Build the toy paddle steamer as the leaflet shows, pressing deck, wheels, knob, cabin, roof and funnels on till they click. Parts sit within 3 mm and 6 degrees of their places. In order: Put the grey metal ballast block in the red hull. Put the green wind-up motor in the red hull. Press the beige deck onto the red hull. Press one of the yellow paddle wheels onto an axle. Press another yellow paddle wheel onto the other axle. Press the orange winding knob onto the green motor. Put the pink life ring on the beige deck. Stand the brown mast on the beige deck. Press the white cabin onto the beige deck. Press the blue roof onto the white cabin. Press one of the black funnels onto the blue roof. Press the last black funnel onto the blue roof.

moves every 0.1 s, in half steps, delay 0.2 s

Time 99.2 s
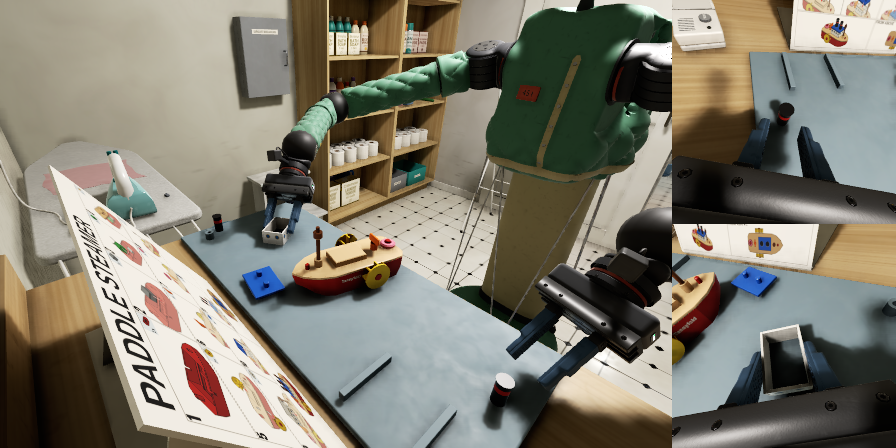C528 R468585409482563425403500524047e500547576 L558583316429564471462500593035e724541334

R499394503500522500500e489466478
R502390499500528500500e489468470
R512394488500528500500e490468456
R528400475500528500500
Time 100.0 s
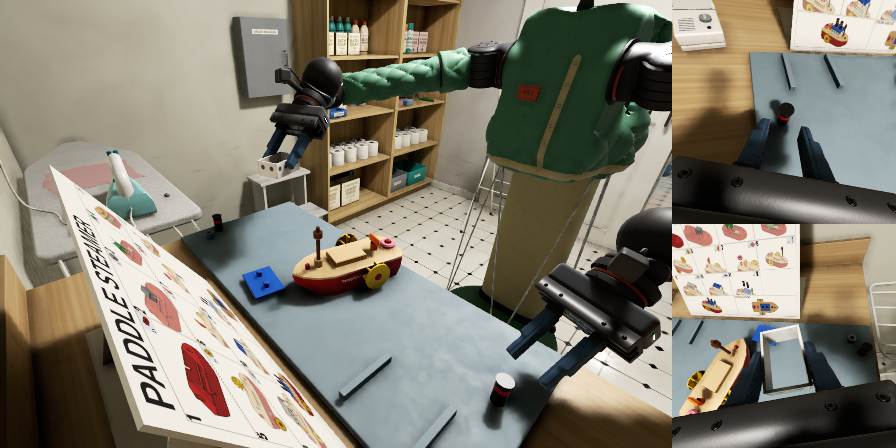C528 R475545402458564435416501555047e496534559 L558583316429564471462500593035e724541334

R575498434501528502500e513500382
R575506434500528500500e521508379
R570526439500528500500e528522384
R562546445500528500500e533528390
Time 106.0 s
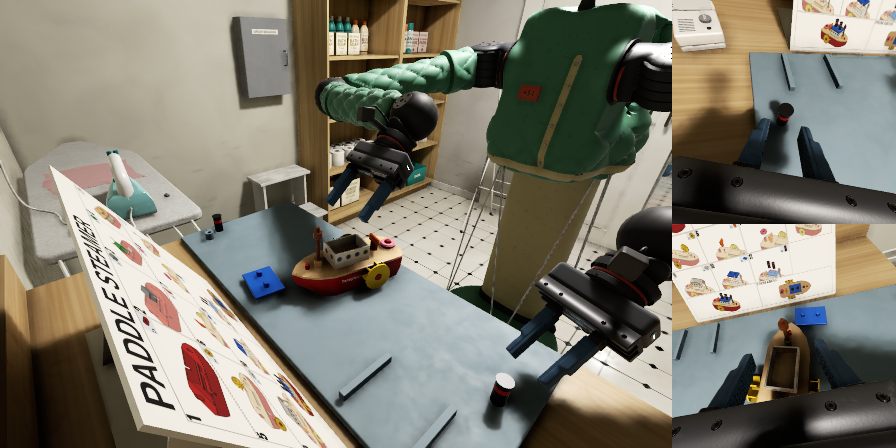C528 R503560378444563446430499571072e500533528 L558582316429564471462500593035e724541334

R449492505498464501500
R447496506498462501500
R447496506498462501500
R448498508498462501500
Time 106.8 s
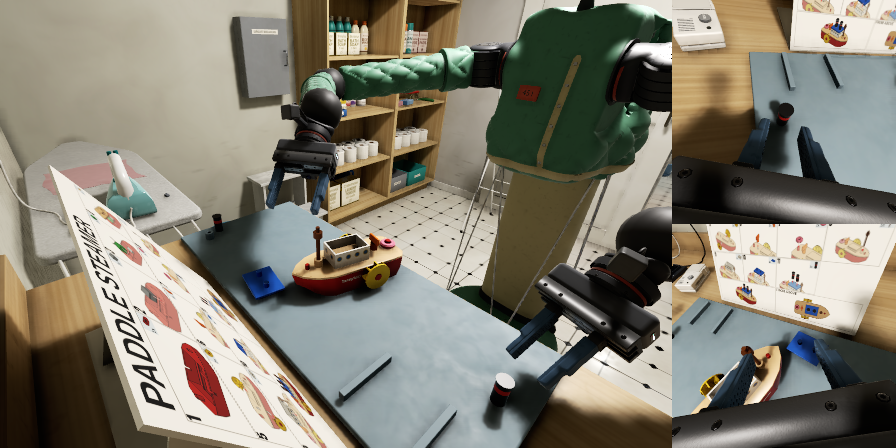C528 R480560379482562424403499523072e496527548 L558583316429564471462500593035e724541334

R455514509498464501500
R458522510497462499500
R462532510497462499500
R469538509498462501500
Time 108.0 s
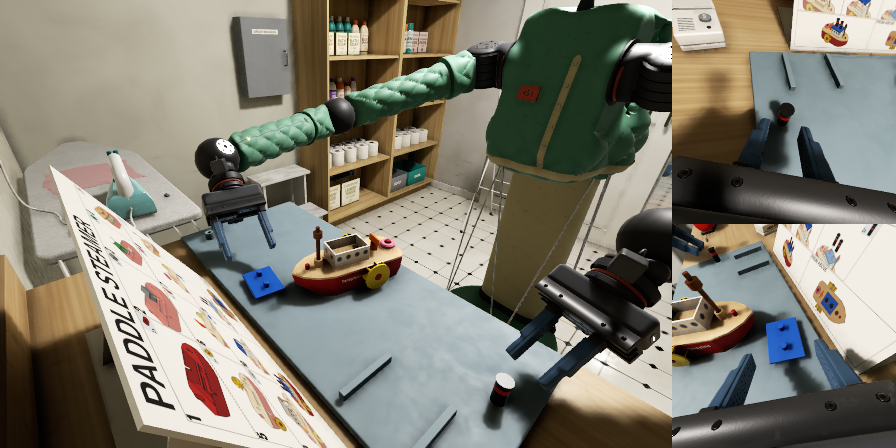C528 R462582376542558430414500449072e504547526 L558583316429564471462500593035e724541334

hold
hold
hold
hold
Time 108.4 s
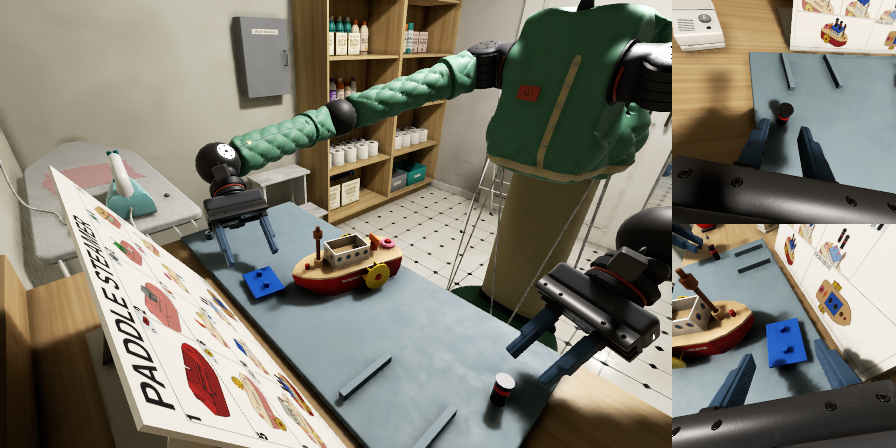C528 R463583375542559431414500448072e504547523 L558582316429564471462500593035e724541334

R503496501
hold
hold
hold
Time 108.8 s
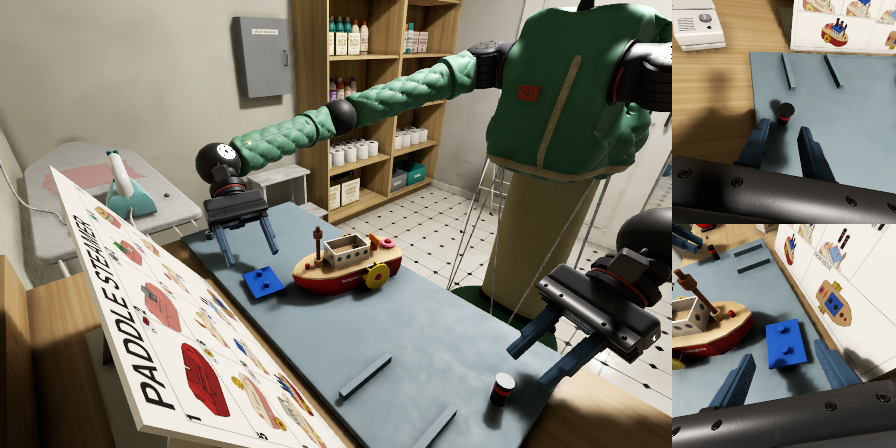C528 R463584374542559431414500448072e504547523 L558583316429564471462500593035e725541334

R507506492
R516516479
R522522472
R518522473
R516518479498498501500
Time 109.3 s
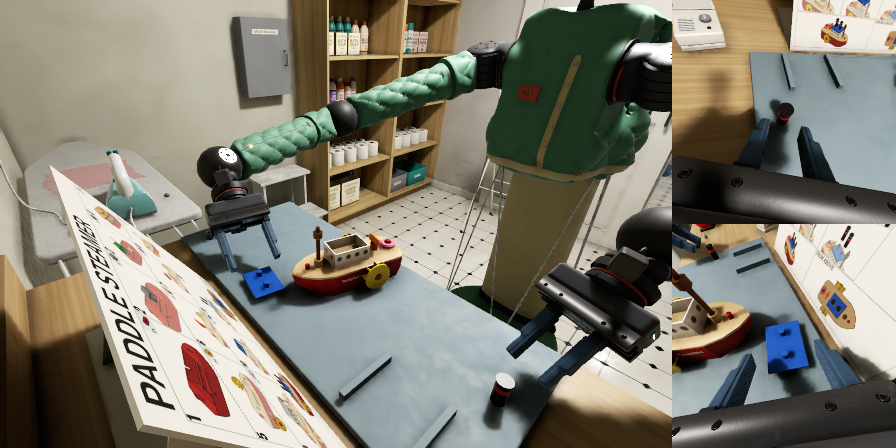C528 R465586372542559431415500448072e505548521 L558583316429564471462500593035e725541334

R512510488
R508502494
hold
hold
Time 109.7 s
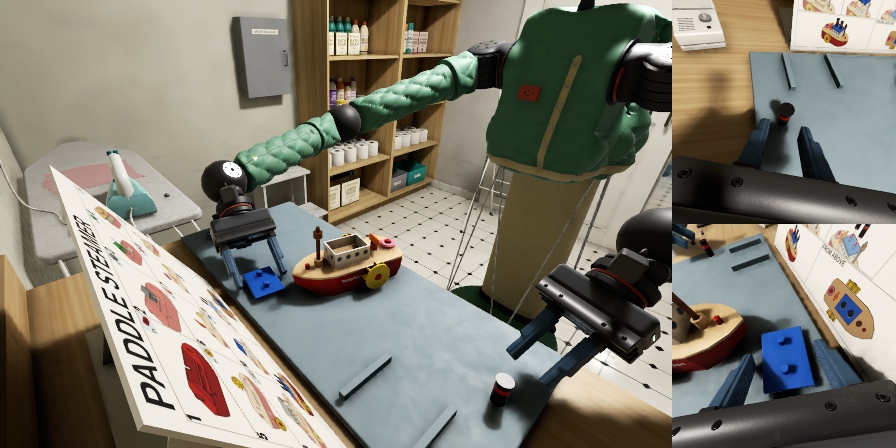C528 R468590367543559431415500447072e508550516 L558583316429564471462500593035e724541334

R500496504500500500460
R500496504500500500460
R501496502500502500460
R501496502500502500460
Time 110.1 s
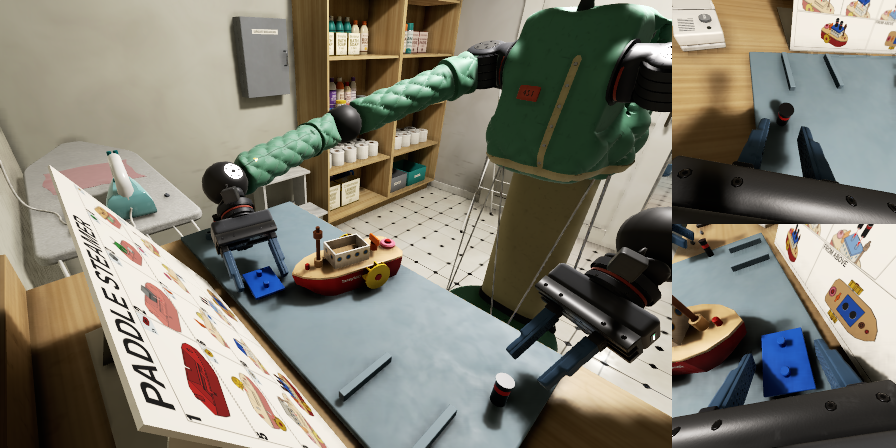C528 R468591366543559431415500447070e508551515 L558583316429564471462500593035e724541334

R502496504500500500490
R502496504500500500490
R502496504500500500490
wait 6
R500496504
hold
hold
hold
R502472504
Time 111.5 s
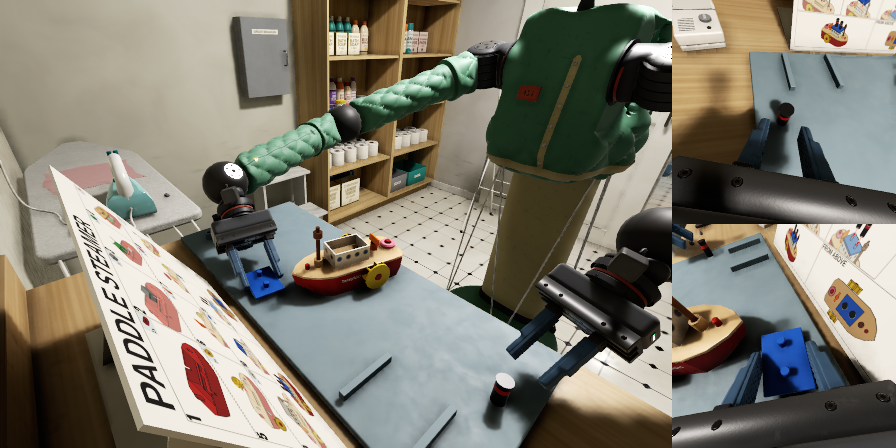C528 R468591366542559431415500448052e508550516 L558583316429564471462500593035e724541334

R502448504500502500500
R499428503500510500500
R497422504500522500500
R495420503498530501500
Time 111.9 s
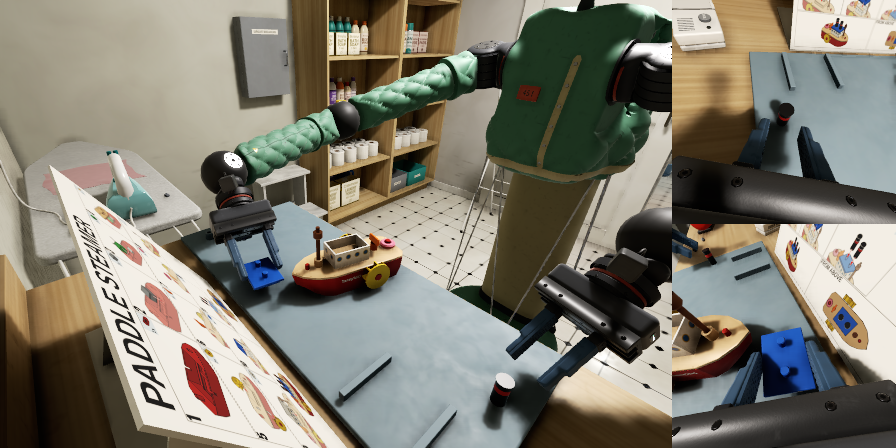C528 R468582366540559430413500451052e506547518 L558583316429564471462500593035e724541334

R494424501498534501500
R493428499500536500500
R494428501500534500500e486446513
R501426502500534500500
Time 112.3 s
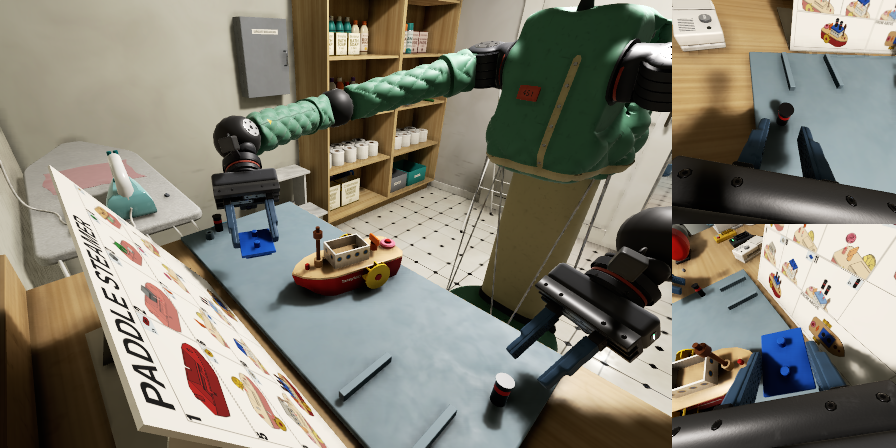C528 R467566366521559422404500474052e501538528 L558582316429564471462500593035e725541334

R504428505500536500500
R514430506500536500500
R522434509500534500500
R533442508500536500500
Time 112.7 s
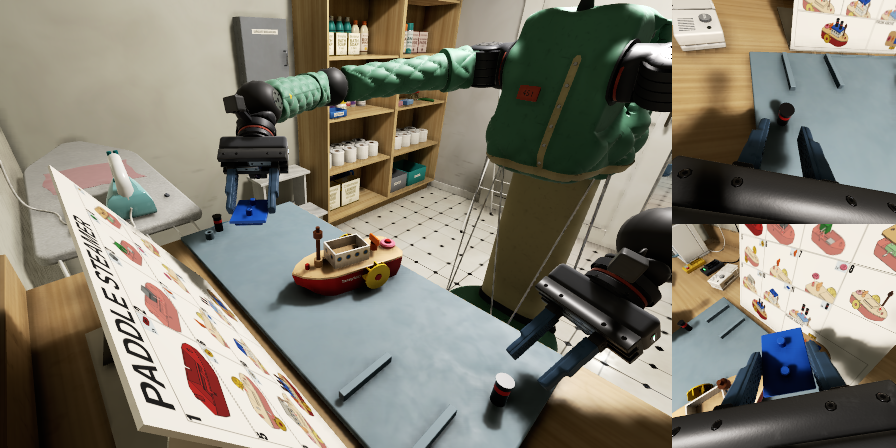C528 R468551366500559419400499500052e497521535 L558583316429564471462500593035e725541334

R543454510502536499500
R553466512502534499500
R558476514499536498500
R561488515499536498500
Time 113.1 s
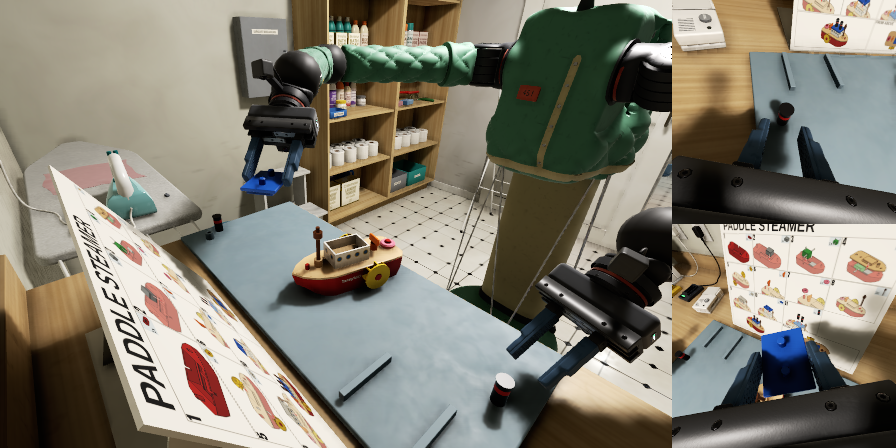C528 R477541367478559422403499526052e496507538 L558583316429564471462500593035e724541334

R561494515500536500500
R561500515500536500500
R563508514500536500500
R556520515500536500500
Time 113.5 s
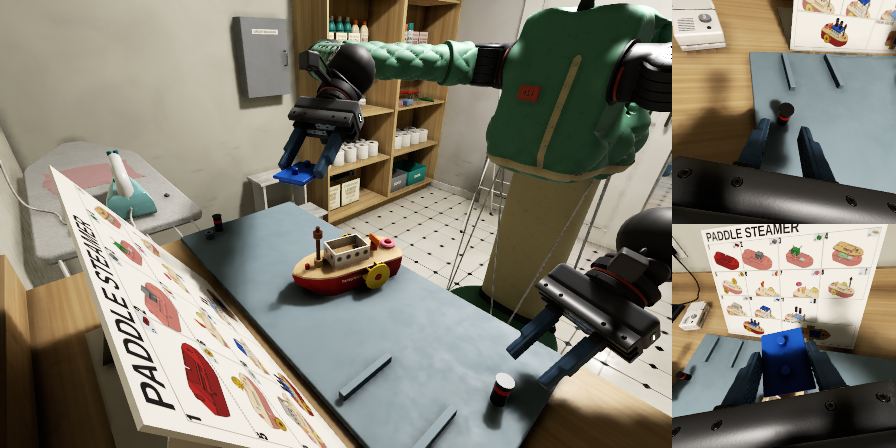C528 R488540370461559429413499548052e497506536 L558583316429564471462500593035e724541334

R554532516500536500500e513518445
R543544515500536500500 Le486502498
R535552512500536500500
R521558512500536500500
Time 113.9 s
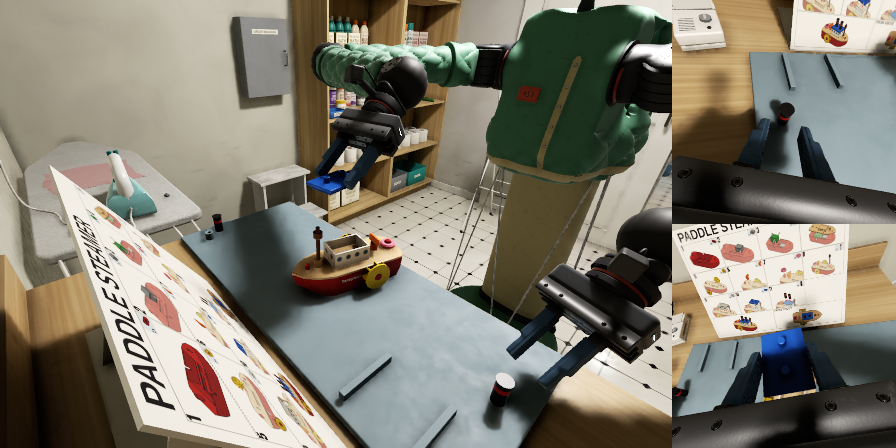C528 R500545373443559442429500570052e498508528 L558583316429564471462500593035e724541334

R512566512502534499500
R504566509500528500500
R502566508500520500500
R501558506500510500500
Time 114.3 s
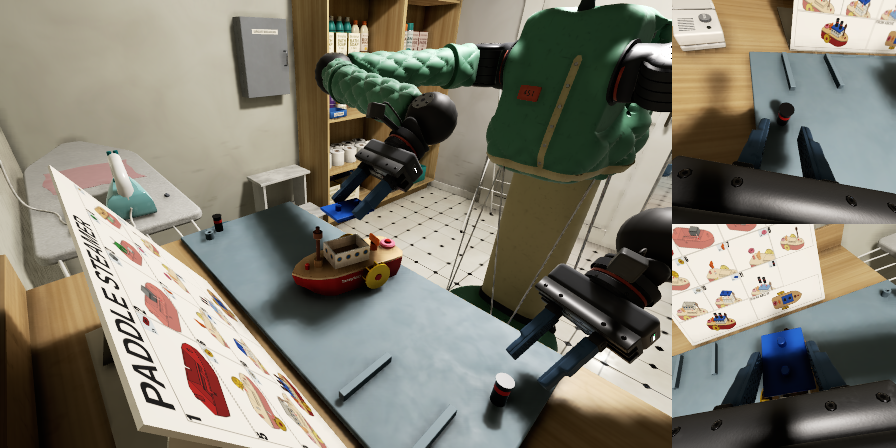C528 R504561374429559461451500587052e502517516 L558583316429564471462500593035e724540334

R500540504
R500520504
hold
hold
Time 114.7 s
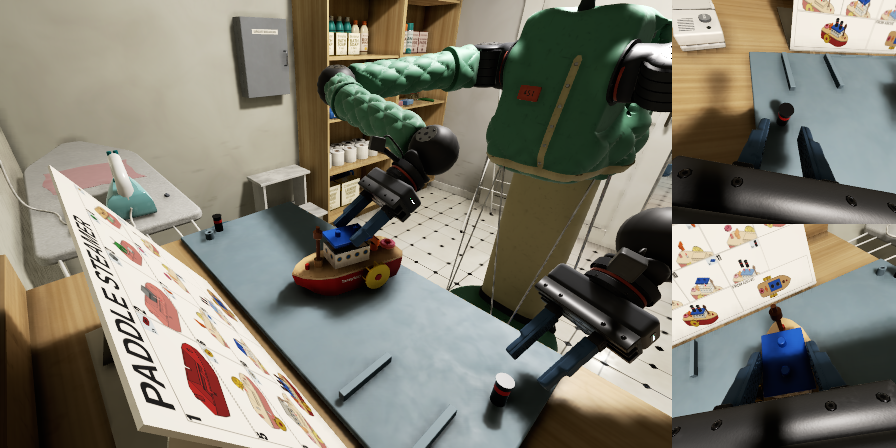C528 R504571375428559464455500589052e503523514 L558583316429564471462500593035e724540334

hold
R501498502
R501498502499500498500
R501498502e505500487
R501502502
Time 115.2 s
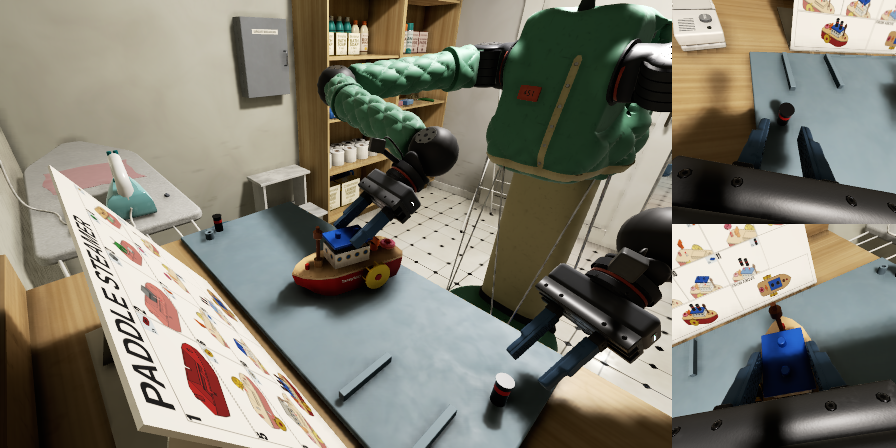C528 R504571375428559464455500589052e503524514 L558583316429564471462500593035e724540334

R501504502
R501506502
R502506504
R502504504
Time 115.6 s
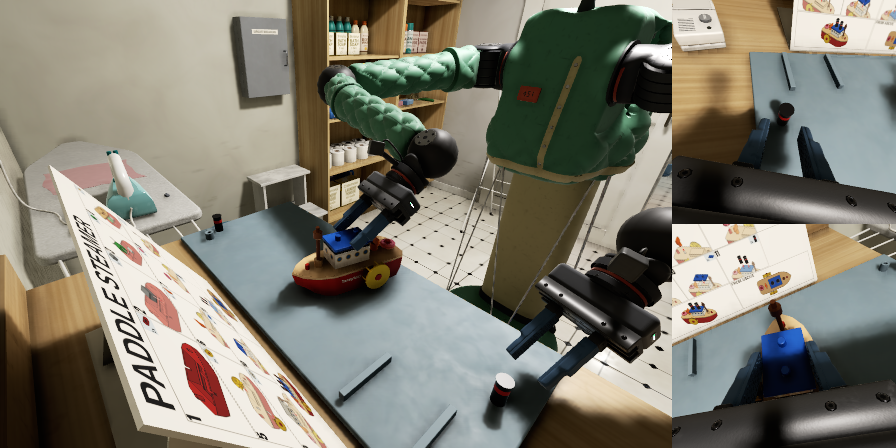C528 R504573374428560464455500589052e503523514 L558583316429564471462500593035e724540334

hold
hold
R501506502
R499516503
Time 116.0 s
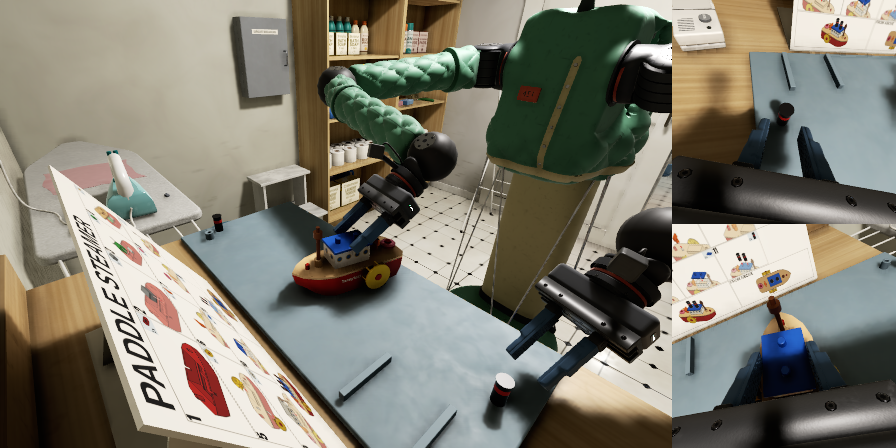C528 R504574375428560464455500589052e503524514 L558583316429564471462500593035e724540334

R498524501
R496534502
R496538500
R496542500
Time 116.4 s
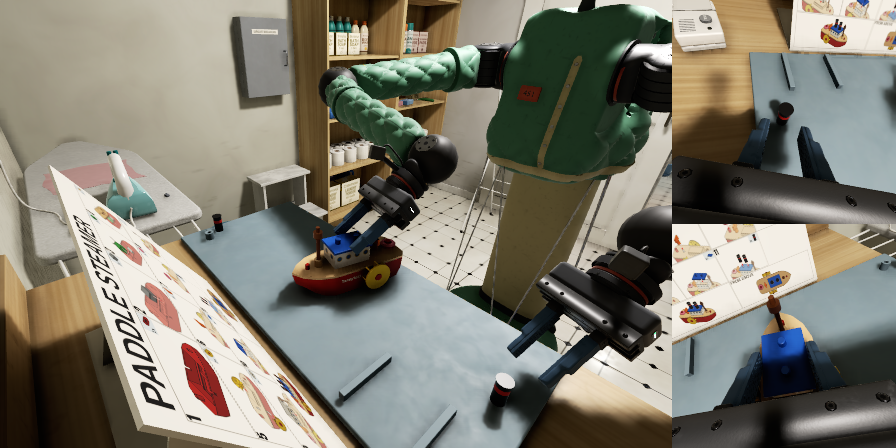C528 R504574375427558463455500589052e503525513 L559582316429564471462500593035e724540334

hold
hold
hold
hold
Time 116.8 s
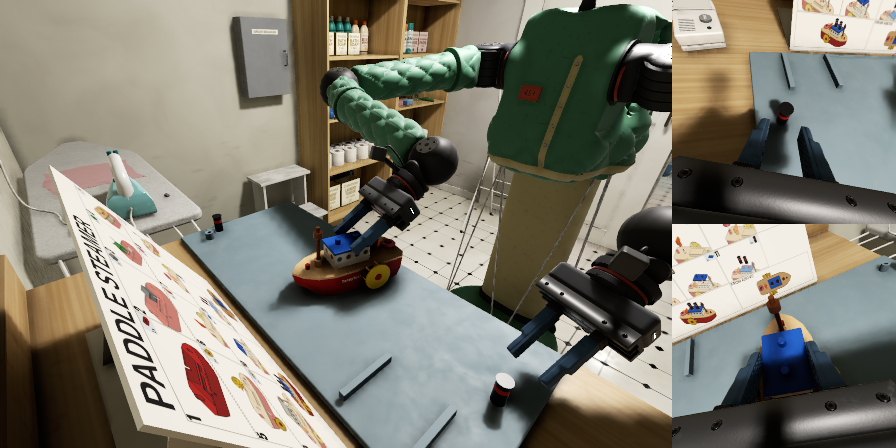C528 R504574375426557463455500589052e504525513 L559582316429564471462500593035e723541334

R498524501 L487508495
R501510502503500492510 L475520490
R502504504 L468524489
R502500504 L471520490
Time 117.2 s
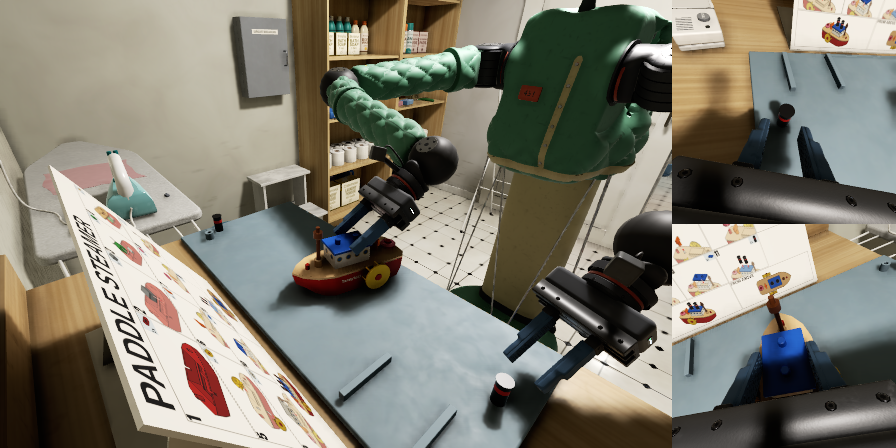C528 R504574375427558463455500589052e504525513 L555586314429564471462500593035e720543333

L478514495
L487506500
L495500503
R503494505
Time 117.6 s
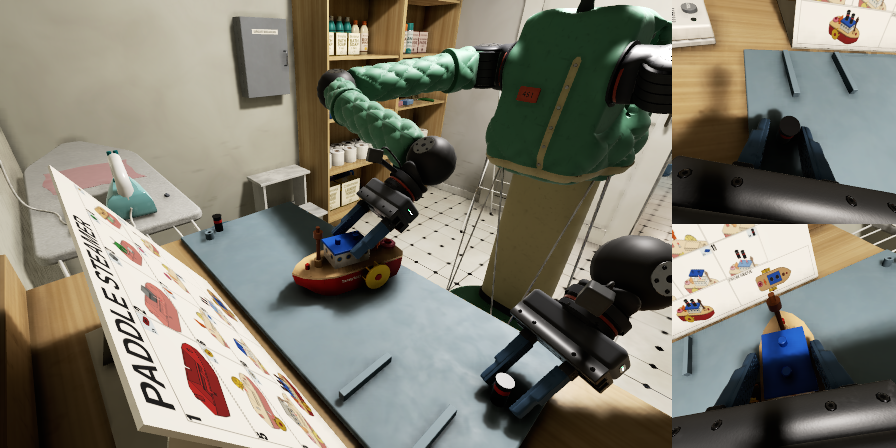C528 R504575374428560464455500589062e503525514 L550590312429564471462500593035e716545334

L499498503499500498500
L499500503499500498465
hold
hold
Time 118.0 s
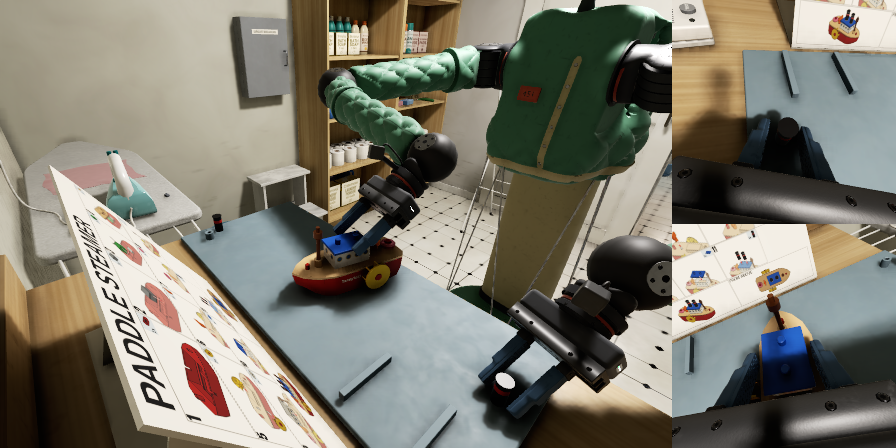C528 R504574375428560464455500589062e503525514 L549591312429565471462500593035e715546334

hold
hold
hold
hold
hold
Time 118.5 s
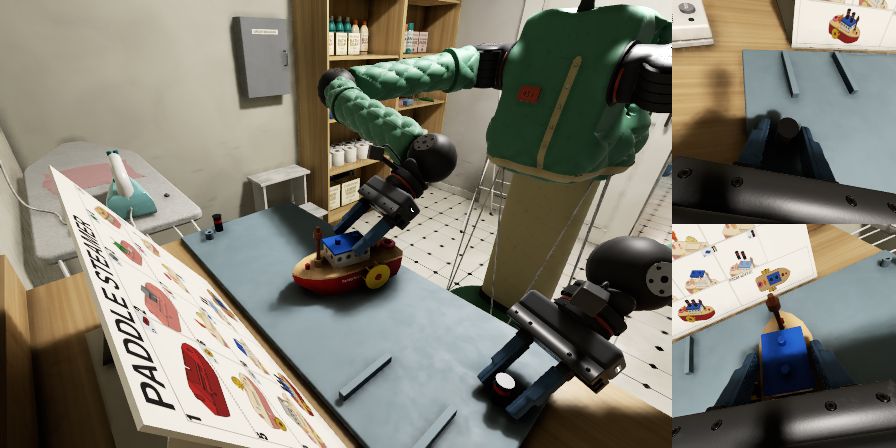C528 R504574375428560464455500589062e503525514 L550591312429564471462500593026e715546334

hold
hold
R511478508 L495476509500502500500
R515460517500498500500e498482501 L486458518
R492460538500492500500e487480533 L470450539500504500500
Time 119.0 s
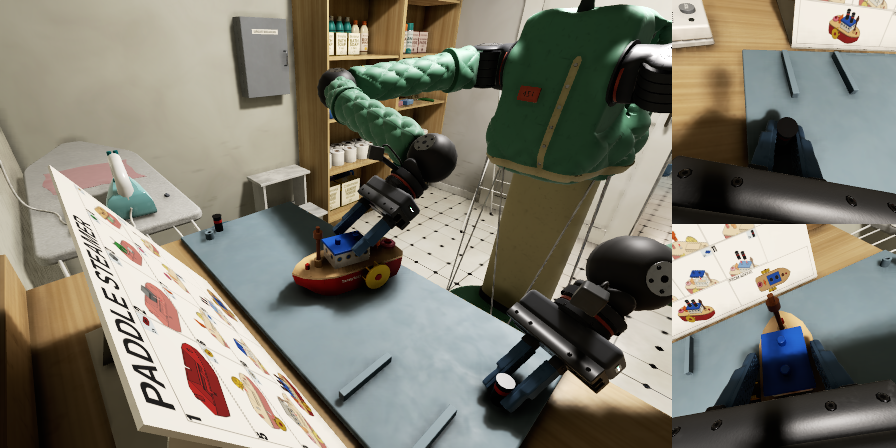C528 R505573375428560464455500589062e503525514 L549589312429565471463500593018e715545333

R457474557500488500500e478486564 L453454563500506500500
R432494567500488500500e477500580 L441460576500508500500e433506500
R423506565500486500473e480506586 L435464581500508500500e425506501
R419512562500486500500e482506587 L435468581500508500500e421506503
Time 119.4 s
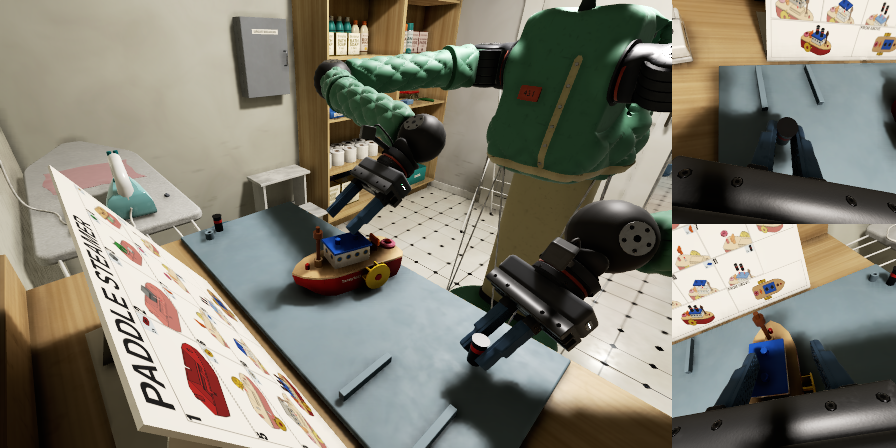C528 R498568385431560459449500586062e498520528 L540580324428564475467500594018e706544333

R422514563500486500500e487508582 L437472580500508500500e420510506
R422512563500484500500e490508583 L437468580500508500500e419510508
R422512563500484500500e494506579 L438468582500508500500e414508511
R422514563500486500500e496506573 L438468582500508500500e413506514
